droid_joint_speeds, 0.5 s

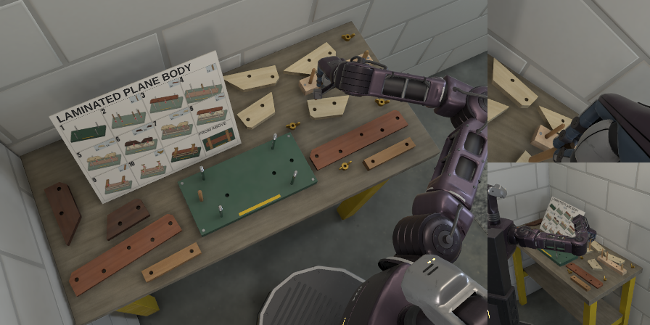R joints 109 95 -106 116 55 -80 70, 401 -472 182, 1 0 -100, 68 -73 1, 0, tips 13 31 104, 20 41 105, 5 47 106, -8 35 48, -19 35 44. Torso joints 681. Base. Camera 297 146 1177, 16 -31 -94, -87 -49 1

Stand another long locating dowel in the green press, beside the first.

[-0.21, -0.21, -0.02, 0.52, -0.13, 0.11, 0.23, 1.00, 0.000, 0.000, 0.000, 0.000, 0.000, 0.000, 0.000, 0.000, 0.000, 0.000, 0.000, 0.000, 0.000, 0.000, 0.000, 0.000, 0.000, 0.000, 0.000]
